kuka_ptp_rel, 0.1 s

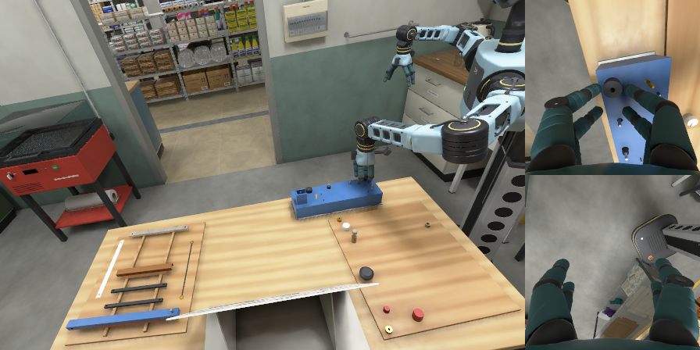R joints 114 87 -100 125 -81 101 69, 362 -340 239, 0 0 -100, -87 50 0, 112, tips 19 -66 131, 19 66 131, -19 66 131, -19 -66 131. L joints 89 69 -103 110 -96 76 152, 435 306 84, 0 0 -100, -35 94 0, 29, tips 18 23 131, 19 -23 131, -19 -22 131, -19 23 131. Torso joints 718. Base. Camera 361 1186 770, 41 -69 -60, -90 -41 -14

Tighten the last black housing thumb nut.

L: PTP_REL {A1 0.06, A2 -0.23, A3 -0.02, A4 0.01, A5 -0.18, A6 0.17, A7 -0.91}
L: GRIP(21.9)
L: SET_thumb({thumb_x 0.0, thumb_y -2.0, thumb_z 0.0})
L: SET_index({index_x 0.0, index_y 2.0, index_z 0.0})
L: SET_middle({middle_x 0.0, middle_y 2.1, middle_z 0.0})
L: SET_ring({ring_x 0.0, ring_y -2.5, ring_z 0.0})
